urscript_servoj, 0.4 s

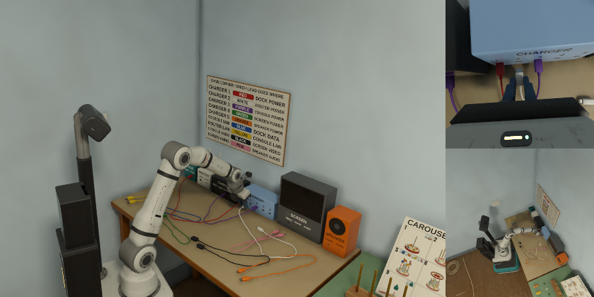R joints -17 24 101 -2 29 3, 653 180 43, 43 12 -90, 26 -96 0, 16. Torso joints 282. Base. Camera -265 -1194 970, 46 81 -36, 87 -49 3
servoj([-0.3003, 0.4151, 1.7608, -0.0305, 0.5085, 0.0575])
rq_move(219)
set_torso([0.282])
set_base([0.000, 0.000, 0.0000])

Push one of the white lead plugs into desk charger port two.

servoj([-0.2982, 0.4365, 1.7214, -0.0277, 0.5266, 0.0535])
rq_move(237)
set_base([0.000, 0.000, -0.0003])
